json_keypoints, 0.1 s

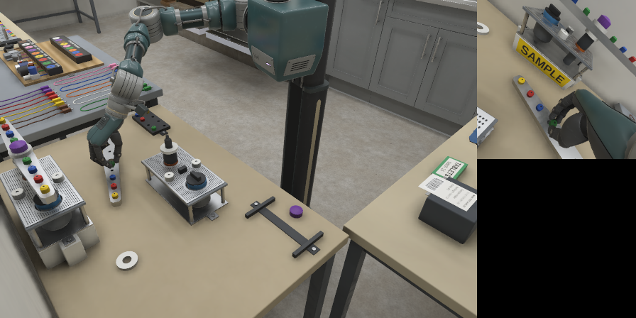R 625 54 845, -2 -1 -100, 97 26 -2, 9, tips 15 34 124, 24 57 125, 7 58 124, -10 43 56, -22 41 51. Base. Camera 666 937 1458, -36 -71 -60, -89 46 -1
{"arm": {"points": [627.4, 54.6, 965.3, 611.5, 50.1, 845.6, 639.1, 57.4, 845.0], "thumb": [15.1, 34.0, 124.1], "index": [23.6, 57.4, 125.1], "middle": [6.7, 57.8, 124.4], "ring": [-10.0, 43.0, 55.8], "little": [-21.8, 41.4, 51.3]}, "base": [0.0, 0.0, 0.000]}

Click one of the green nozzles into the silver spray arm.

{"arm": {"points": [631.1, 60.6, 960.9, 620.3, 57.3, 841.0, 639.9, 61.8, 840.8], "thumb": [15.9, 42.6, 121.5], "index": [22.9, 53.7, 123.7], "middle": [6.0, 54.6, 122.9], "ring": [-10.3, 42.5, 55.9], "little": [-21.4, 41.4, 51.3]}}
